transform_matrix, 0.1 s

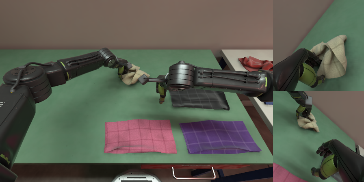R 442 -102 936, -9 1 -100, 100 1 -9, 46, tips 15 16 125, 21 77 126, 4 77 125, -12 78 122, -28 80 109. L 660 80 846, 0 1 -100, -92 39 0, 36, tips 15 -21 124, 21 -72 125, 4 -72 125, -13 -73 121, -28 -75 109. Base. Head 0 52. Camera 100 0 1402, 62 0 -79, 0 -100 0
right matrix: -0.012 0.996 -0.093 0.442 1.000 0.013 0.012 -0.102 0.014 -0.093 -0.996 0.936; gripper: 0.046; thumb: 0.015 0.016 0.125; index: 0.021 0.077 0.126; middle: 0.004 0.077 0.125; ring: -0.012 0.078 0.122; little: -0.028 0.080 0.109
left matrix: -0.393 -0.920 0.004 0.660 -0.920 0.393 0.006 0.080 -0.007 -0.001 -1.000 0.846; gripper: 0.036; thumb: 0.015 -0.021 0.124; index: 0.021 -0.072 0.125; middle: 0.004 -0.072 0.125; ring: -0.013 -0.073 0.121; little: -0.028 -0.075 0.109
base: 0.000 0.000 0.000
head: 0.004 0.900

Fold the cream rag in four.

right matrix: -0.012 0.996 -0.093 0.442 1.000 0.013 0.012 -0.102 0.013 -0.093 -0.996 0.936; thumb: 0.015 0.015 0.124; ring: -0.012 0.077 0.121
left matrix: -0.393 -0.920 0.004 0.660 -0.920 0.393 0.006 0.080 -0.007 -0.001 -1.000 0.844; thumb: 0.015 -0.022 0.124; little: -0.027 -0.075 0.109
head: 0.003 0.900
